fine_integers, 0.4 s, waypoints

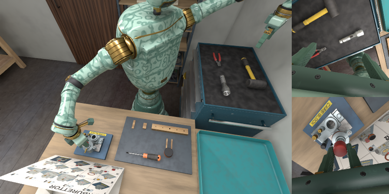R 161 -595 157, 0 0 -100, 99 16 0, 30. L 458 361 476, 0 0 -100, 0 -100 0, 110. Base. Camera 554 -514 867, -45 39 -80, 66 75 0
16084,-59499,15747,20348,23928,80,2980,45761,36100,47622,31403,20,39,11000,0,0,0

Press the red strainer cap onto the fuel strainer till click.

16121,-59651,15093,20356,23937,-58,1978,45791,36099,47611,31403,19,35,11000,18,6,3
